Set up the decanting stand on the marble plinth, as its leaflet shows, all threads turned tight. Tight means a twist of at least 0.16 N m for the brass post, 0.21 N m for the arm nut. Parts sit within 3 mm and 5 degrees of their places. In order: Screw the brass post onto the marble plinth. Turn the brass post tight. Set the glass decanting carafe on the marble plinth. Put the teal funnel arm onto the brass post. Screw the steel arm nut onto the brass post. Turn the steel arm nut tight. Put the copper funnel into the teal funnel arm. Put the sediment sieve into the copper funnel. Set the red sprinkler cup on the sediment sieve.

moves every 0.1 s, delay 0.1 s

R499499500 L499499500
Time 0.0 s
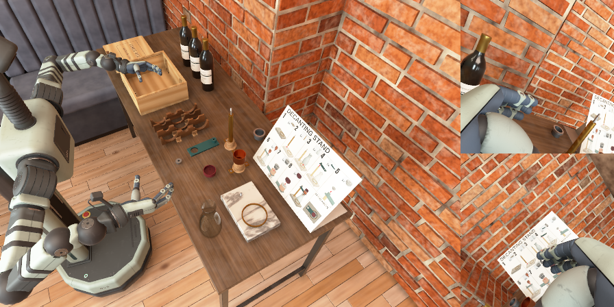C551 R443683372518505598597512481081t513490603i518589604m503590605r489590602e355714308 L408707526568518429428502431081t513510603i518411604m503411605r489410602e289715551

R499497500 L499497500
R499492500e500493500 L499492500e500493500
R498486500e499486500 L499486500e500485500
R498479500e499479500 L498480500e500479500
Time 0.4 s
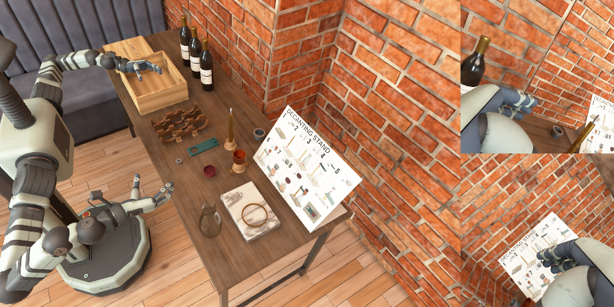C551 R443680372518505598597512481081t513490603i518589604m503590605r489590602e355713308 L408705526568518429428501431081t513510603i518411604m503411605r489410602e289714551

R498475500e502477500 L498475500e501478501
R499474500e503478500 L499474499e502478501
R499477500e502479500 L499477500e502479500
R499479500e500479500 L499478500e500479500
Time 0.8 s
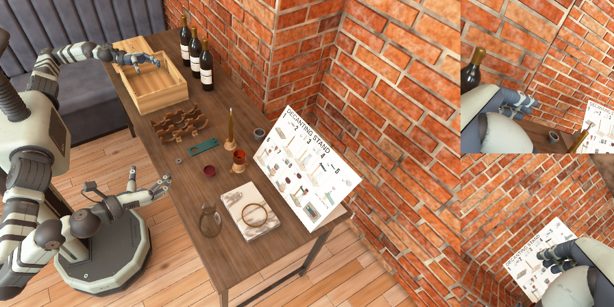C551 R443670372518505598597512481081t513490603i518589604m503590605r489590602e356704308 L408695526568518429428502431081t513510603i518411604m503411605r489410602e289705551

R499479500e500479500 L499479500e500479500
R499478500e500479500 L499479500e500478500
R499477500e500478500 L499477500e500478500
R499477500e500477500 L499477500e500477500
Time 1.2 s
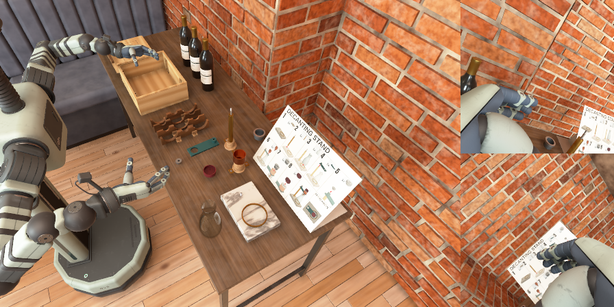C551 R443661372518505598597512481081t513490603i518589604m503590605r489590602e356695308 L408686526568518429428502431081t513510603i518411604m503411605r489410602e289696551

R498477500e500477500 L498477500e500477500
R498479499e499479500 L498479500e499478500
R498479499e499479500 L499479499e500479500
R499482500e498480500 L499481499e500479500
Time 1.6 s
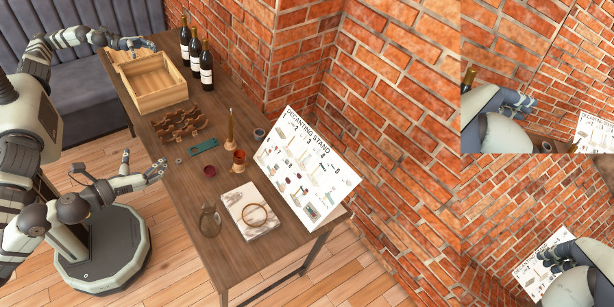C551 R443652372518505598597512481081t513490603i518589604m503590605r489590602e356685308 L408677526568518429428501431081t513510603i518411604m503411605r489410602e289686551

R499487500e497484500 L499487500e499483499
Le498491500
hold
hold
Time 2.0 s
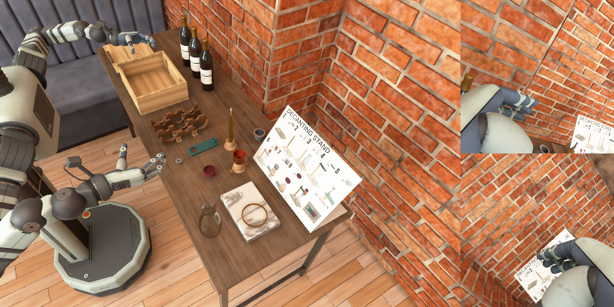C551 R443648371519505598597512481081t513490603i518589604m503590605r489590602e355680308 L408673526568518429428501431081t513510603i518411604m503411605r489410602e289680551

hold
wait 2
Rr500499500
Ri501500500m501500500r500483501
Ri502500500r501456489
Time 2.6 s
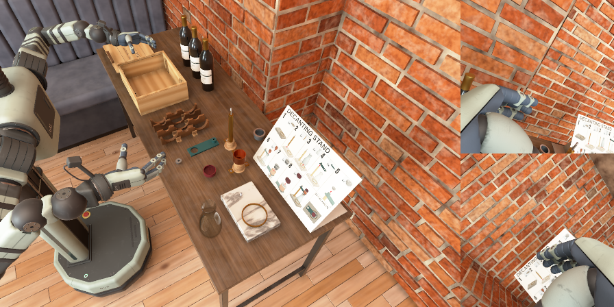C551 R443648372518505598597512481081t513490603i518589604m503590605r489589602e355679308 L408672526568518429428502431081t513510603i518411604m503411605r489410602e289680551

Rm502500500r502447464
Rr502464455
Rr501487466
hold
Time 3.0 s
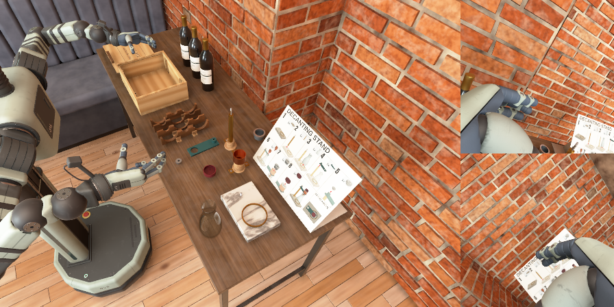C551 R443648372518505598597512481081t513490603i520589604m505590605r491534564e355679308 L408672526568518429428502431081t513510603i518411604m503411605r489410602e289680551

Rr500500495
hold
B506496504
B517490511
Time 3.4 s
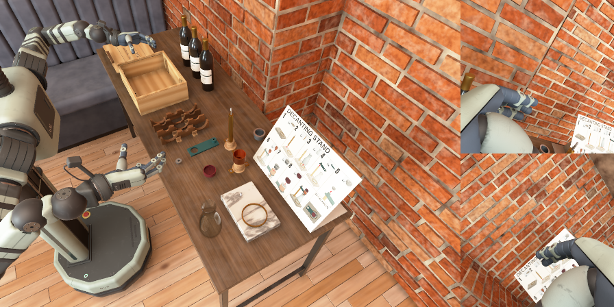C551 R443648372518505598597512481081t513489603i520589604m505590605r491533556e355679308 L408672526568518429428502431081t513510603i518411604m503411605r489410602e289680551

B529483518
B539478524
B547473530
B553470533
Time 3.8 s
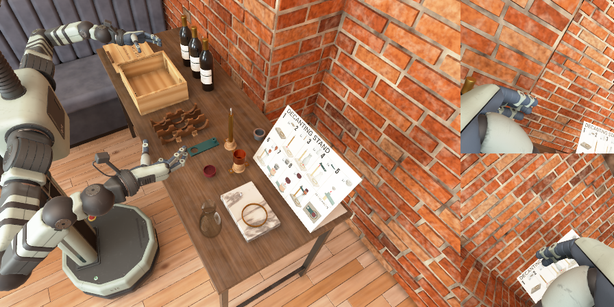C551 R464648377512505599599512488081t513489603i520589604m505590605r491533556e382679307 L419672529573518434433502426081t513510603i518411604m503411605r489410602e298679546

B555469535
B555469535
B551471533
B545475528
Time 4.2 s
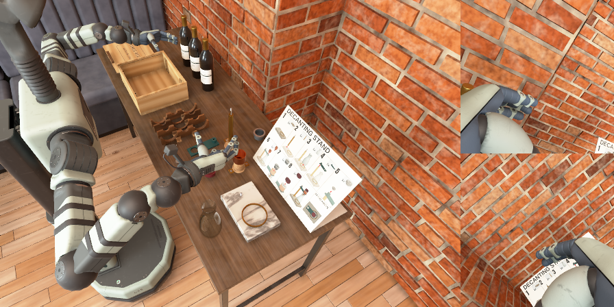C551 R491648386503505600599512497081t513489603i520589604m505590605r491533556e410679309 L432672533578518441439502420081t513510603i518411604m503411605r489410602e309680540

B536480523
B526485516
B514492509
hold
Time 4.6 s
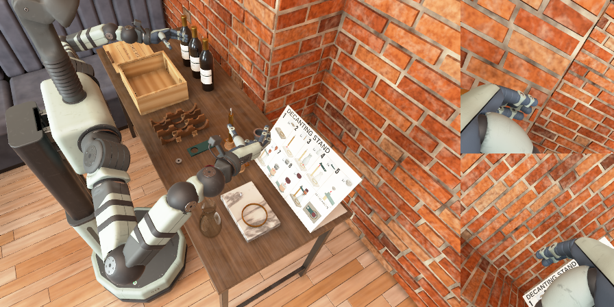C551 R510648394496505600599513503081t513489603i520589604m505590605r491533556e436680312 L442673537582519446444501417081t513510603i518411604m503411605r489410602e318680535

hold
hold
hold
hold
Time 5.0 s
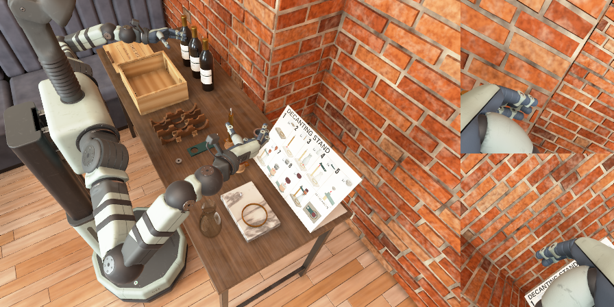C551 R508647394496505600599512503081t513489603i520589604m505590605r491533556e437679313 L440672537582518446444502417081t513510603i518411604m503411605r489410602e319680535

hold
hold
hold
hold
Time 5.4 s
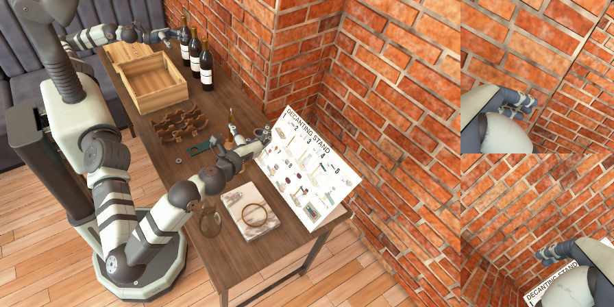C551 R509648394496505600599512503081t513489603i520589604m505590605r491533556e438679313 L441673538582518446444501417081t513510603i518411604m503411605r489410602e319680536

hold
R499503506497498500500t500502501i500495501m500498500
R499508513494495499500t500505501i500492501m500494500
R498515525489490498500t500508501i500490501m500491500
